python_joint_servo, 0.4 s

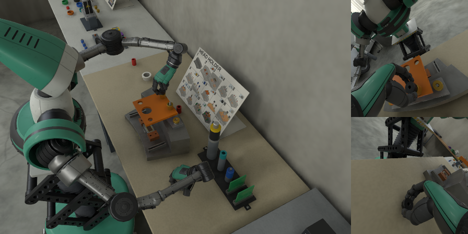R joints 53 44 -46 71 93 -103 -111, 463 -274 19, -1 1 -100, -64 77 1, 25, tips 17 27 124, 24 66 125, 7 68 125, -10 43 56, -22 42 51. L joints 101 28 -89 65 125 -111 -114, 499 134 226, 2 -1 -100, 93 37 2, 26, tips 17 -26 124, 24 -67 125, 7 -69 125, -10 -42 56, -22 -42 51. Torso joints 242. Base. Camera 276 -882 1168, 18 65 -74, 96 -28 -1
right.servo_j([0.922, 0.769, -0.804, 1.244, 1.626, -1.806, -1.934])
right.gripper.move(0.025)
right.move_thumb(0.017, 0.027, 0.124)
right.move_index(0.024, 0.066, 0.125)
right.move_middle(0.007, 0.068, 0.125)
right.move_ring(-0.010, 0.043, 0.056)
right.move_little(-0.022, 0.042, 0.051)
left.servo_j([1.769, 0.488, -1.557, 1.127, 2.181, -1.932, -1.995])
left.gripper.move(0.026)
left.move_thumb(0.017, -0.026, 0.124)
left.move_index(0.024, -0.067, 0.125)
left.move_middle(0.007, -0.069, 0.125)
left.move_ring(-0.010, -0.042, 0.056)
left.move_little(-0.022, -0.042, 0.051)
torso.move(0.242)
base.move(0.000, 0.000, 0.000)

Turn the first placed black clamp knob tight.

right.servo_j([0.923, 0.769, -0.803, 1.245, 1.627, -1.807, -1.932])
right.gripper.move(0.010)
right.move_thumb(0.019, 0.060, 0.111)
right.move_index(0.021, 0.049, 0.119)
right.move_middle(0.005, 0.050, 0.117)
right.move_ring(-0.011, 0.043, 0.055)
right.move_little(-0.022, 0.041, 0.051)
left.servo_j([1.844, 0.494, -1.687, 1.130, 2.280, -1.860, -1.979])
left.gripper.move(0.029)
left.move_thumb(0.018, -0.025, 0.124)
left.move_index(0.025, -0.069, 0.125)
left.move_middle(0.007, -0.070, 0.125)
left.move_ring(-0.010, -0.042, 0.057)
left.move_little(-0.021, -0.042, 0.051)
